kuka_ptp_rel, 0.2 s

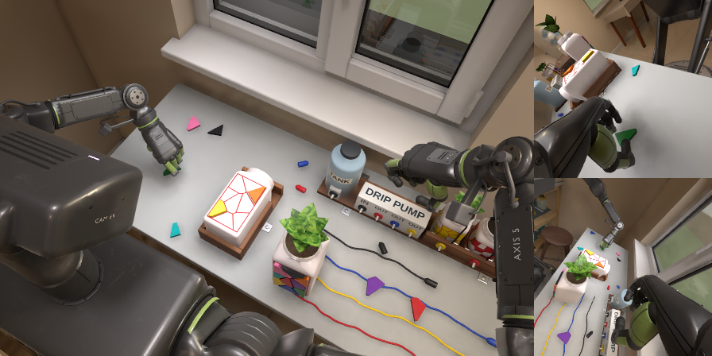R joints 131 74 -117 95 -49 78 129, 422 -338 373, 0 1 -100, 33 94 1, 17, tips 17 24 107, 17 70 108, 6 44 74, -10 40 66, -21 39 59. L joints 53 51 -75 76 110 -71 -97, 422 262 23, -1 1 -100, 33 94 1, 18, tips 17 -24 107, 17 -70 107, 6 -43 74, -10 -40 66, -22 -39 60. Torso joints 449. Base. Camera -13 -287 1032, 45 24 -86, 46 -89 0

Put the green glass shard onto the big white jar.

R: PTP_REL {A1 3.11, A2 -0.05, A3 -4.18, A4 0.25, A5 0.68, A6 -1.21, A7 -0.72}
R: GRIP(17.8)
L: PTP_REL {A1 0.12, A2 0.18, A3 0.03, A4 0.34, A5 -0.01, A6 -0.07, A7 0.24}
L: GRIP(18.5)
SET_torso({t1 -1.6})
